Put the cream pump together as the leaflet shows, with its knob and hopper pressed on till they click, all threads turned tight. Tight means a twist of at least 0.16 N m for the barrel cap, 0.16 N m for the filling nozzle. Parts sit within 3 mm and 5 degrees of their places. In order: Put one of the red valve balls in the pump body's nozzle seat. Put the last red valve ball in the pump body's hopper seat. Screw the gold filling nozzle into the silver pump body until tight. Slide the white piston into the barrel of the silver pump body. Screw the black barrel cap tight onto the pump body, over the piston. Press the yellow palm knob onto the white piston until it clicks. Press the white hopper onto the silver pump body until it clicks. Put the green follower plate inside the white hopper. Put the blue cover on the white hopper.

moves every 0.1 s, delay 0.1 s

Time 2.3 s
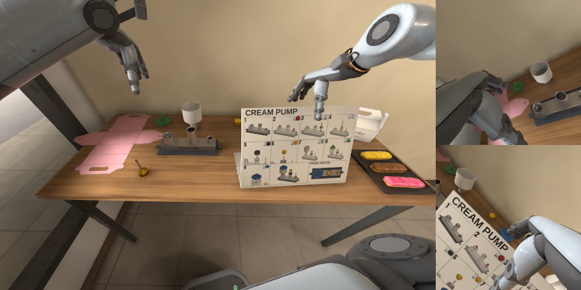C544 R567556355500600500475500597096t517487622i529606624m506607625r482607621e598496248 L443538356500600499524500403096t517513622i529394623m506393625r482393621e393532274

hold
L502500502500505500500
L504501505500512500500
L508503508501522499500
L511504511500531499500
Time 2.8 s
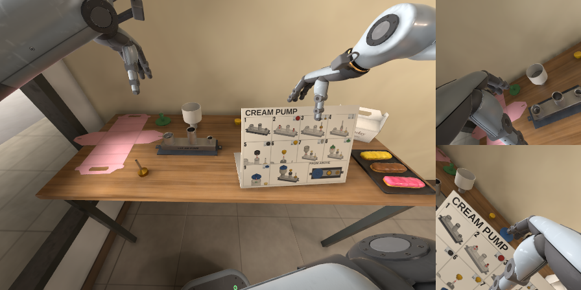C544 R567556355500600500475500597096t517487622i529606624m506607625r482607621e598496248 L444538357500600500511500401096t517513622i529394623m506393625r482393621e392533274

L512505514500536500500
L514505515501538500500
L514505514501537500500
L512504513500534500500
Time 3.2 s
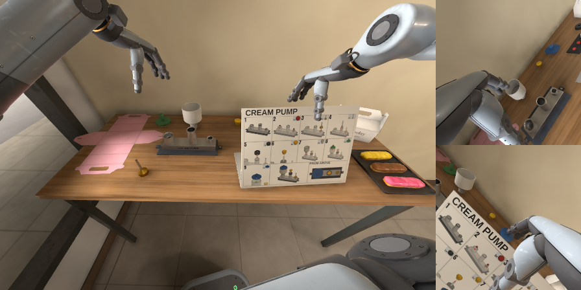C544 R567556355500600500475500597096t517487622i529606624m506607625r482607621e598496248 L450540363500600500457500410096t517513622i529394623m506393625r482393621e395537277

L510503510500528500500
L507503507501520500500
L504501503501511500500
L501500501500504500500
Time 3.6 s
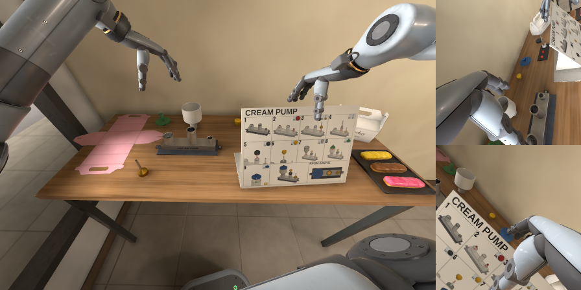C544 R567556355500600500475500597096t517487622i529606624m506607625r482607621e598496247 L454542368500600500427500432096t517513622i529394623m506393625r482393621e401539283

hold
hold
hold
R500498500 L500498500e499496499
R500493500e500494500 L500493499e498491498
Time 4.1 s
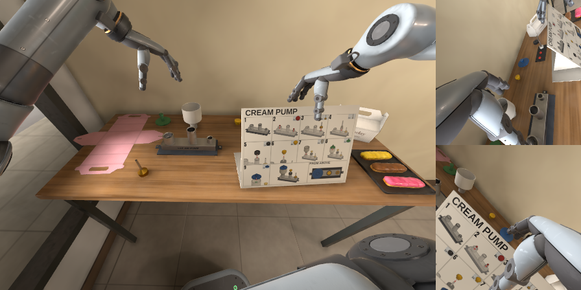C544 R567556355500600500475500597096t517487622i529606624m506607625r482607621e598496248 L454542368500600500426500433096t517513622i529394623m506393625r482393621e402539284

R500488499e500488500 L500487499e499487499
R500482499e500482500 L500482499e500482500
R500477500e500479500 L500478500e500478500
R500473500e499478499 L499474500e502476501
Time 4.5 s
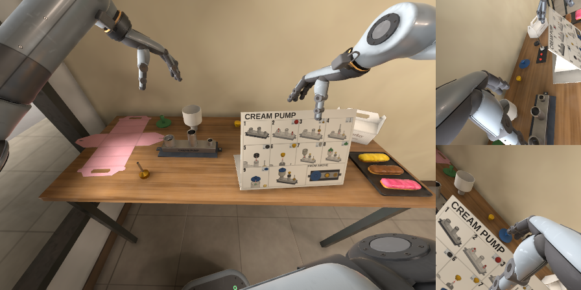C544 R567556355500600500475500597096t517487622i529606624m506607625r482607621e598496247 L454541368500600500426500433096t517513622i529394623m506393625r482393621e402538284

R500476500e499479499 L499476500e501478501
R500479500e500480500 L500479500e500480500
R500481500e500480500 L501480500e500480500
R500480500e500480500 L501480500e500480500
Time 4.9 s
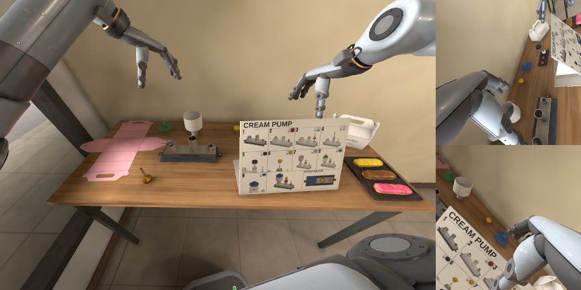C544 R567555355500600500475500597096t517487622i529606624m506607625r482607621e598496247 L454540368500600500426500433096t517513622i529394623m506393625r482393621e402537284

R500480500e500480500 L500479500e500480500
R500479500e500480500 L500479500e500480500
R500481500e500480500 L500481499e499481500
R500480500e500480500 L500480499e499480500
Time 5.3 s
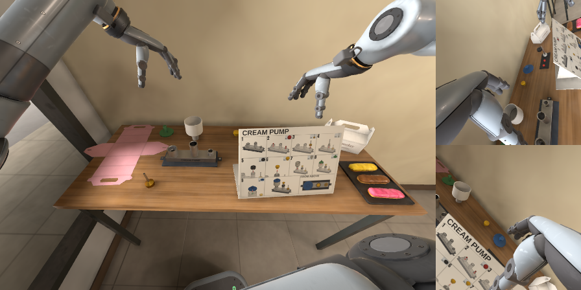C544 R567554355500600500475500597096t517487622i529606624m506607625r482607621e598496247 L454540368500600500426500433096t517513622i529394623m506393625r482393621e403537284

R500480499e500480500 L500480500e500480500
R500480499e500480500 L500480500e500480500
R500480500e500480500 L500480500e500480500
R500480500e500480500 L500481500e500480500
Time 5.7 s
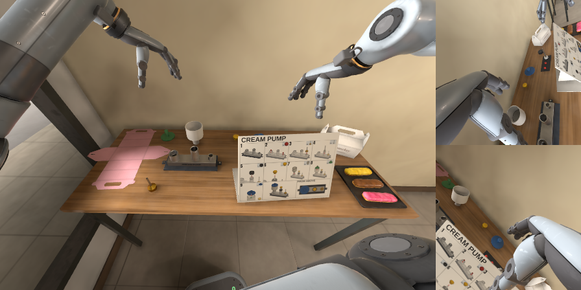C544 R567555355500600500475500597096t517487622i529606623m506607625r482607621e598496247 L454540368500600500426500433096t517513622i529394623m506393625r482393621e402537284

R500482500e501480500 L500482500e499481500
R500485500e501480501 L500485500e498483499
R500491500e501486501 L500490500e498488499
hold
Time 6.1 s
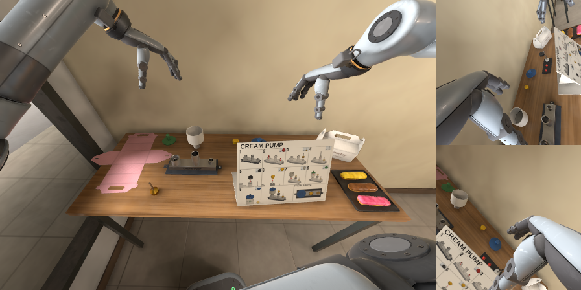C544 R567556355500600500475500597096t517487622i529606623m506607625r482607621e598496247 L454541368500600500426500433096t517513622i529394623m506393625r482393621e402538284

L499500500
R499499500
hold
hold
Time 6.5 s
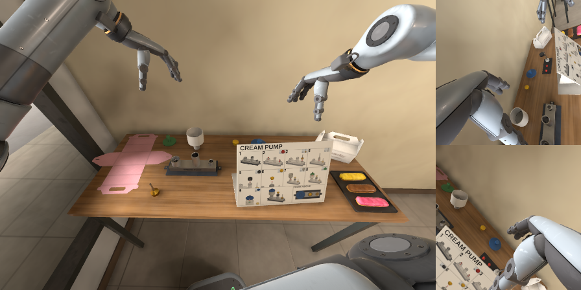C544 R567557355500600500475500597096t517487622i529606623m506607625r482607621e598496247 L454542368500600500426500433096t517513622i529394623m506393625r482393621e402538283

B501500500
B510500500
B525500500
B539500500
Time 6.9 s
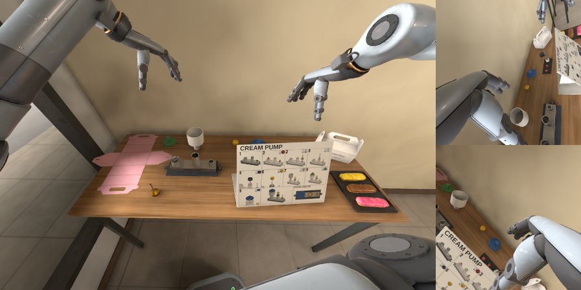C543 R567556355500600500475500597096t517487622i529606624m506607625r482607621e598496249 L454541368500600500426500433096t517513622i529394623m506393625r482393621e401538285

B547500500
B549500500
B543500499
B531500499
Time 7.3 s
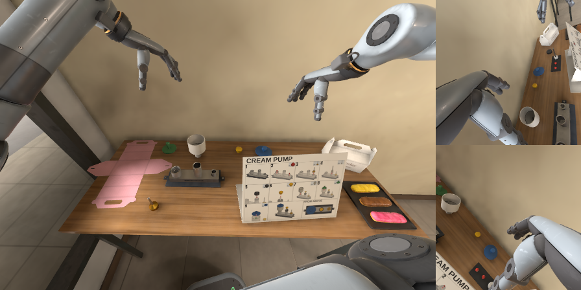C544 R567557354500600499475501597096t517487622i529606623m506607625r482607621e599496246 L454542368500600500426500433096t517513622i529394623m506393625r482393621e402538282

B516500500
B505500506
B503500521
B508500541
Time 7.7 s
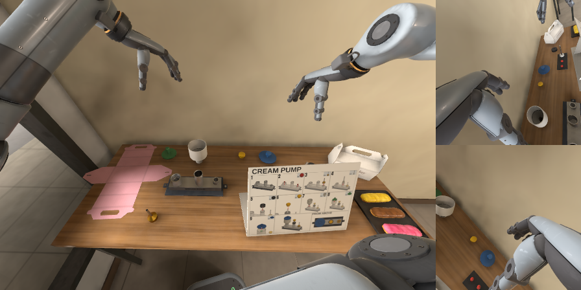C544 R567557354500600499475501597096t517487622i529606623m506607625r482607621e598496246 L454542367500600499426500433096t517513622i529394623m506393625r482393621e402538282

R496501504 L496502503 B512501557
L492506509 B514501563
B515501560
B513501550
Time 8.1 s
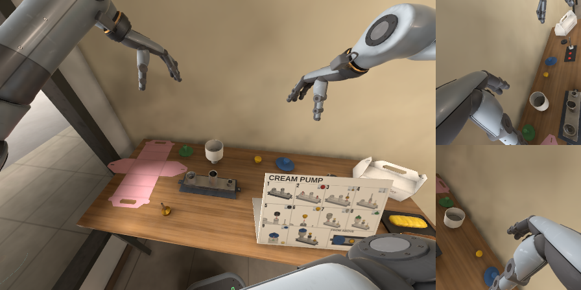C544 R566557355499600500475500597096t517487622i529606623m506607625r482607621e598496247 L454542368500600500426500433096t517513622i529394623m506393625r482393621e401538283

B508500536
L505495494 B504500517
R505499496 L506497497
hold
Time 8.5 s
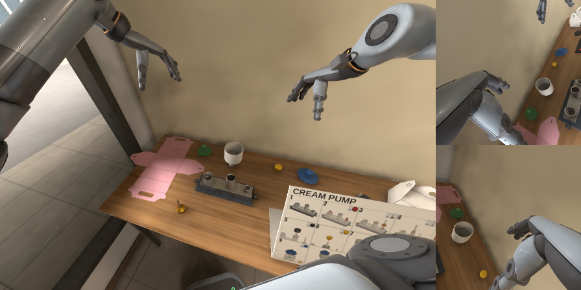C544 R567556355500600499475501597096t517487622i529606623m506607625r482607621e599496248 L454542368501600500426500433096t517513622i529394623m506393625r482393621e402538284

hold
hold
hold
hold
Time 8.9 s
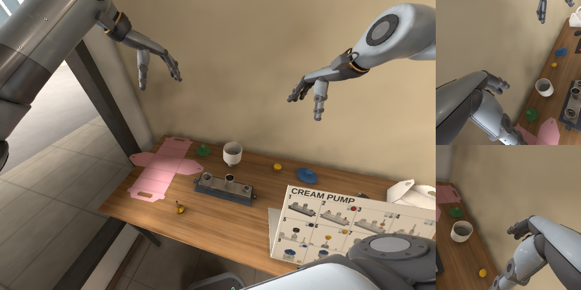C544 R567557355500600499475500597096t517487622i529606623m506607625r482607621e598496247 L454542368500600500426500433096t517513622i529394623m506393625r482393621e401538283

hold
hold
hold
hold
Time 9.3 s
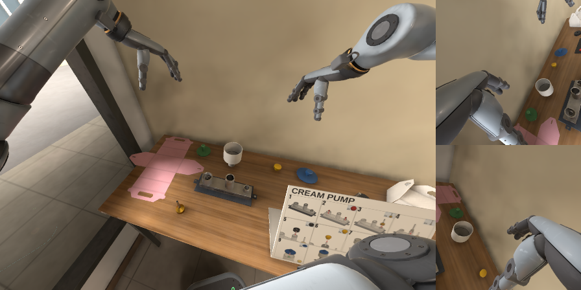C544 R567556355500600500475500597096t517487622i529606623m506607625r482607621e598496248 L454542368500600500426500433096t517513622i529394623m506393625r482393621e402538284

hold
R503500499500499499500
R508502498500496497500
R513504498499494495500
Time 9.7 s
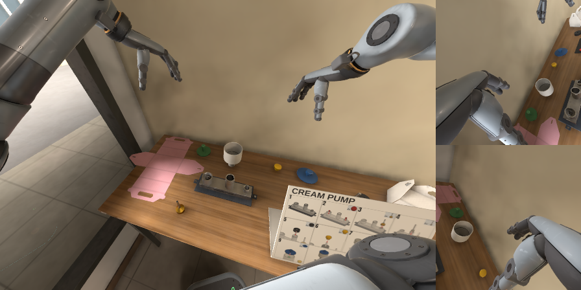C544 R567556355500600500475500597096t517487622i529606623m506607625r482607621e599496247 L454542368500600500426500433096t517513622i529394623m506393625r482393621e402538283

R517505498499492494500
R521507497498490492500
R524508495498488490500
R528511494497485489500
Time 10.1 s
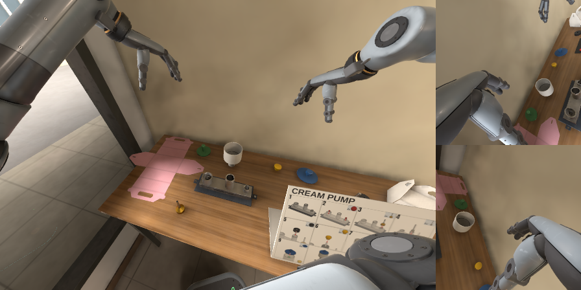C544 R573558354508600499465504594096t517487622i529606623m506607625r482607621e601499248 L454542368500600500426500433096t517513622i529394623m506393625r482393621e402538283

R531513493497483489500
R533517493496480488500e514515502
R535519492494478487500e515517505
R535522491493476487500e514516506
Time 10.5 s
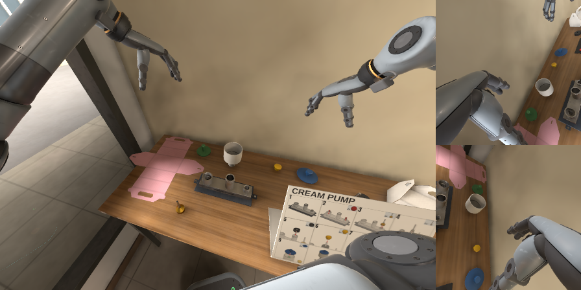C544 R589564351527596500442516580096t517487622i529606623m506607625r482607621e606504248 L454542368500600500426500433096t517513622i529394623m506393625r482393621e402538284

R534525491493473487500e513516506
R533526490492470487500e512517508
R531528490491468488500e512517510
R529530491490466490500e511517511
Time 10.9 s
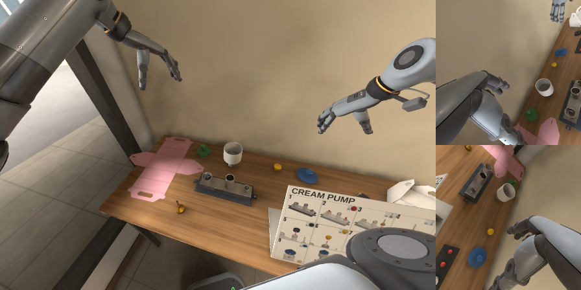C544 R604575347544590505420537548096t517487622i529606623m506607625r482607621e612511251 L454541368500600500426500433096t517513622i529394623m506393625r482393621e402538283

R527531491489464491500e510518513
R524531491489463492500e509518514
R520530492488462494500e508517515
R517529492487462496500e506516516
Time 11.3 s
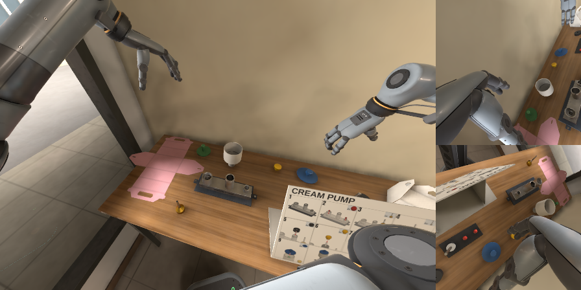C544 R616589344550585518414551494096t517487622i529606623m506607625r482607621e616519256 L454542368500600500426500433096t517513622i529394623m506393625r482393621e402538283

R514528492487462498500e504514517
R511527493487462500500e503513517
R509524493486463501500e502512517
R507521493486465502500e501511517
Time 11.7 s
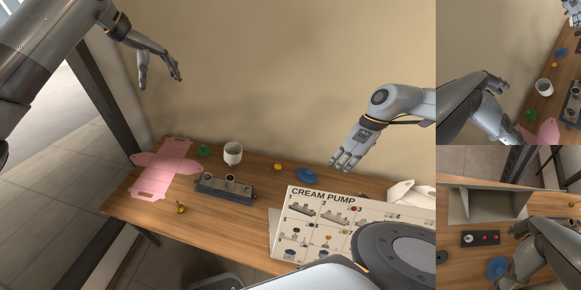C544 R622600341541587527432549445096t517487622i529606623m506607625r482607621e619525263 L454542368500600500426500433096t517513622i529394623m506393625r482393621e402538283

R505518493486467503500
R504515494486469504500
R504513494487472505500
R503510494487475506500
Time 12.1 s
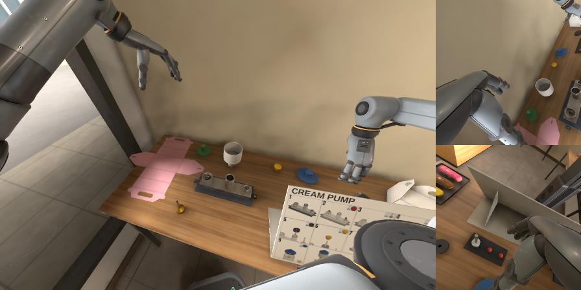C544 R625610338520595524476528407096t517487622i529606623m506607625r482607621e618529270 L454542368500600500426500433096t517513622i529394623m506393625r482393621e402538283

R503508494488478505500
R502506495489481505500e497503510
R502503496491484504500e497501510
R501502497492487504500e497500508
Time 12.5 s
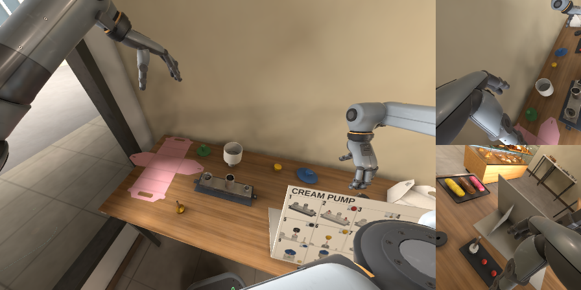C544 R626614335506599510508510401096t517487622i529606623m506607625r482607621e617532275 L454542368500600500426500433096t517513622i529394623m506393625r482393621e402538283

R501502497494490503500
R501501498496493502500
R501500498497497501500
R500500499499499500500
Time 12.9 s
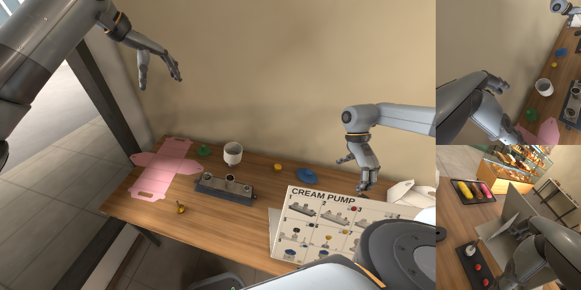C544 R626615333500600501524501403096t517487622i529606623m506607625r482607621e617532278 L454542368500600500426500433096t517513622i529394623m506393625r482393621e402538283

hold
hold
hold
Rr500499500
Rr502482501
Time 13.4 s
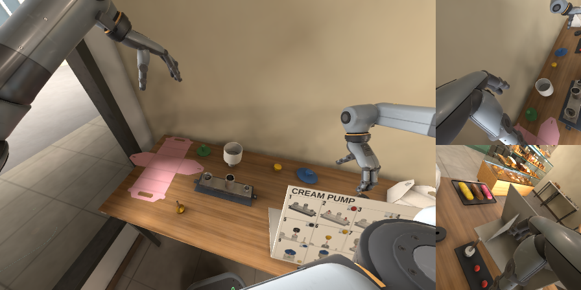C544 R626615333500600500525500403096t517487622i529606623m506607625r482607621e617532278 L454542368500600500426500433096t517513622i529394623m506393625r482393621e402538283

Rr504452490
Rr505438462
Rr503455450
hold
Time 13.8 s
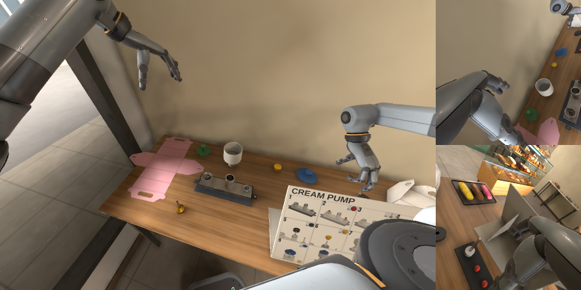C544 R626615333500600500525500403096t517487622i529606623m506607625r487548599e616532278 L454542368500600500426500433096t517513622i529394623m506393625r482393621e402538283

Rr500497480
Rr500500492
Rt500502501i500498501m500498500r500500495
R501507499t500507502i499493501m500492500
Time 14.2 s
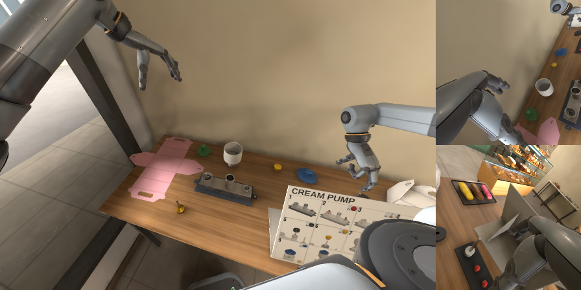C544 R626615333500600500525500403096t517487622i529606623m506607625r487540568e616532278 L454542368500600500426500433096t517513622i529394623m506393625r482393621e402538283

R502517497t500511502i499489501m500488500
R502529496t500510501i499488500m500488500
R502538496t500512500i499489500m500488500
R502543496t500510500i499488500m500488500
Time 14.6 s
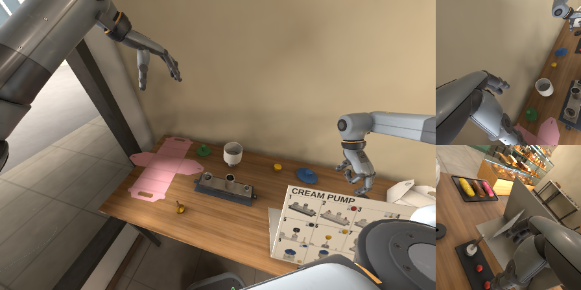C544 R627624332500600500525500403078t517498624i528593625m506594625r487540567e616534280 L454542368500600500426500433096t517513622i529394623m506393625r482393621e402538284

R502545496t500510500i499488500m500488500e495512515
R502544495t500512500i499488500m500488500e494514517
R501541496t500511500i499490500m500488500
R501534496t500510500i500495500m500495500
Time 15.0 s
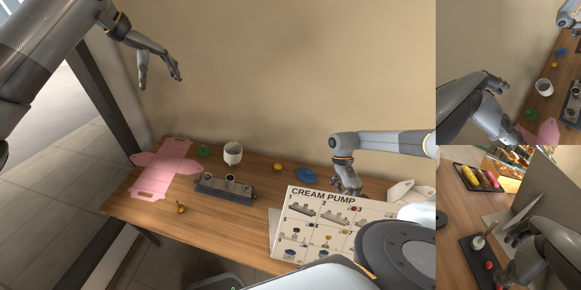C544 R628644330500600500524500403050t517512624i526578625m506579625r487540567e614540287 L454541368500600500426500433096t517513622i529394623m506393625r482393621e402538283

R501525498t500503500i500499500
R501513499t500509499i499493499m500494499r500500499
Rt500500499i500498500m500498500r500499500
Rt500505499i500497499m500497499r500499500
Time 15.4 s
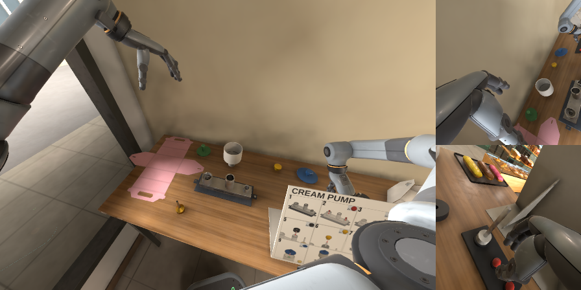C544 R628653329500600500524500403035t517521624i526572624m506573624r487540566e612545291 L454541368500600500426500433096t517513622i529394623m506393625r482393621e402538283

Rt500499500i500502500m500501500r500500501
hold
R500500500
R500505500t500503500i500497500m500497500
R500515500t500509499r500500499
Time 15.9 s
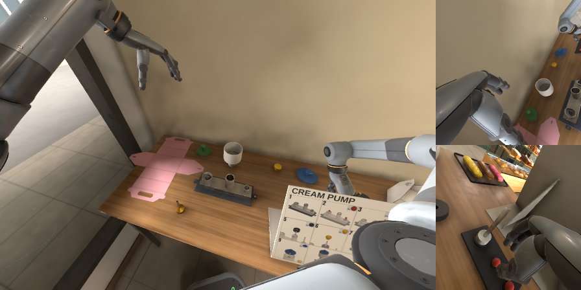C544 R628653329500600500524500403035t517521623i526573624m506573624r487540567e612545291 L454541368500600500426500433096t517513622i529394623m506393625r482393621e402538283

R500522500t500501500i500500501m500499500
R500523500t500506499i500498500m500497500
R500518500500500501500t501518495i499490498m500490497r500500498
R500509500t500502500i500497499m500499500r500500501
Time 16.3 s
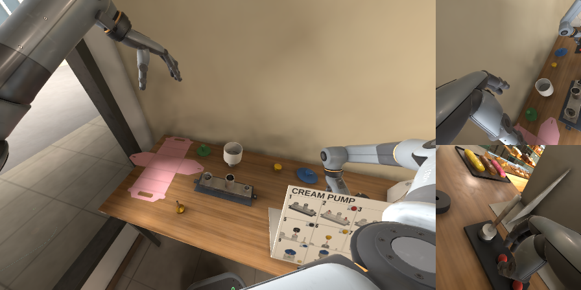C544 R628661329500600500524500403029t517525623i526571625m506570624r487540566e611551294 L454541368500600500426500433096t517513622i529394623m506393625r482393621e402538283

Rt500494502i500502501m500503501r500500501
Rt499487503
Rt500492502i500503501
Rt500498500
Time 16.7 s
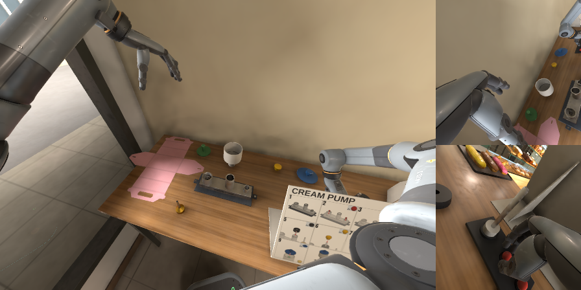C544 R628663329499600500524500403026t517526624i526569625m506569624r487540567e610553295 L454541368500600500426500433096t517513622i529394623m506393625r482393621e402538284

Rt500505500i500496500m500498500
Rt500510500i499490500m500492500
Rt500512500i499488500m500488500
Rt500505499i500497499m500498499
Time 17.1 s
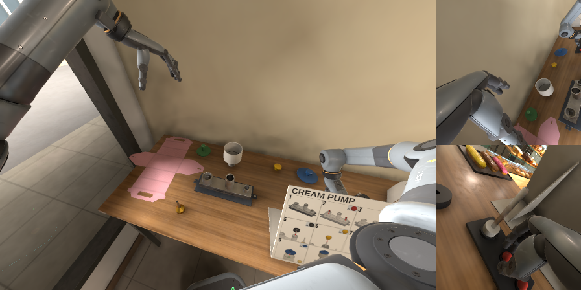C544 R628663329499600500524500403026t517526624i525568625m506569625r487540567e610553295 L454541368500600500426500433096t517513622i529394623m506393625r482393621e402538283

Ri500497500m500499500
Rt500505498i500496499m500497499
Rt501509498i499493499m500493499r500500497
Rt501510498i499493498m500494498
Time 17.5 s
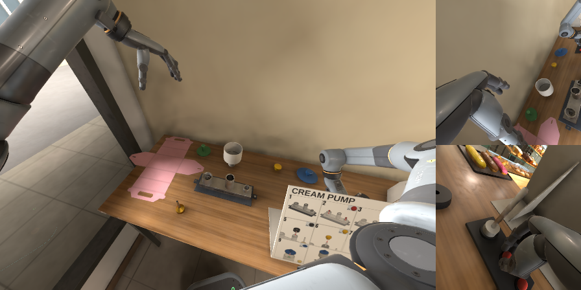C544 R628663329499600500524500403013t517532623i525560625m506563625r487540567e610553295 L454541368500600500426500433096t517513622i529394623m506393625r482393621e402538284

Ri500495498r500500497
Rr500500497
R500499500r500500497
R499490500500499500500r500500497
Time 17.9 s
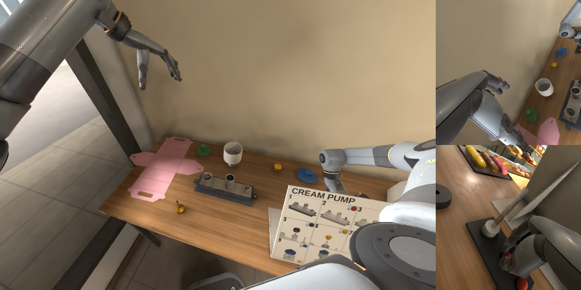C544 R628663329499600500524500403010t517533624i524558625m506561625r487540564e610553295 L454541368500600500426500433096t517513622i529394623m506393625r482393621e402538283

R497480500500497500500
R487471501500494499500r500500497
R476466503500491499500
R465468504500488500500t501511497i500495499m500494498r500501498
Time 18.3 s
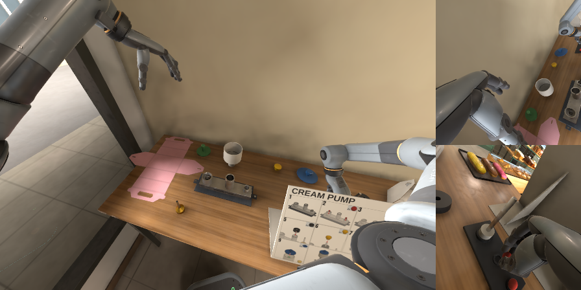C544 R625656329500600500529500404010t517533624i524558624m506561625r487540560e612546292 L454541368500600500426500433096t517513622i529394623m506393625r482393621e402538283

R457475505500486500500t501513496i500494498m500494497r500501498
R453483506499485500500m500493497r500501499e495489505
R451488507499485500500r500501499
R450491507499484500500r500502499
